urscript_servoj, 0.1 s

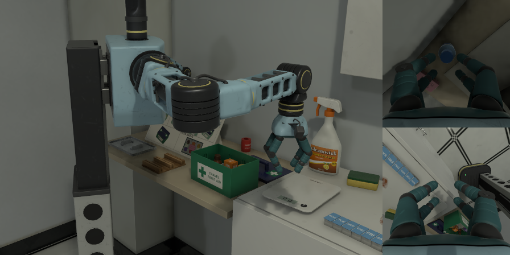R joints 73 89 -70 122 -89 93 43, 375 -369 252, 0 -1 -100, -99 17 0, 29, tips 19 -23 131, 19 23 131, -19 23 131, -19 -23 131. L joints 92 85 -130 59 -62 52 -143, 360 670 75, 14 -1 -99, -29 -96 -3, 37, tips 18 27 131, 19 -27 131, -19 -26 131, -19 27 131. Torso joints 770. Base. Camera -83 -1276 669, 22 93 -31, 97 -23 0
servoj([1.2784, 1.5539, -1.2274, 2.1266, -1.5526, 1.6184, 0.7419]) # right
rq_move(189) # right
set_thumb([0.019, -0.023, 0.131]) # right
set_index([0.019, 0.023, 0.131]) # right
set_middle([-0.019, 0.023, 0.131]) # right
set_ring([-0.019, -0.023, 0.131]) # right
servoj([1.6141, 1.4803, -2.2680, 1.0223, -1.0779, 0.9126, -2.4925]) # left
rq_move(170) # left
set_thumb([0.018, 0.027, 0.131]) # left
set_index([0.019, -0.027, 0.131]) # left
set_middle([-0.019, -0.026, 0.131]) # left
set_ring([-0.019, 0.027, 0.131]) # left
set_torso([0.770])
set_base([0.000, 0.000, 0.0000])

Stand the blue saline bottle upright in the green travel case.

rq_move(188) # right
servoj([1.6134, 1.4777, -2.2678, 1.0210, -1.0770, 0.9128, -2.4915]) # left
rq_move(226) # left
set_thumb([0.018, 0.014, 0.131]) # left
set_index([0.019, -0.015, 0.131]) # left
set_middle([-0.019, -0.014, 0.131]) # left
set_ring([-0.019, 0.015, 0.131]) # left
set_base([0.000, 0.000, -0.0001])
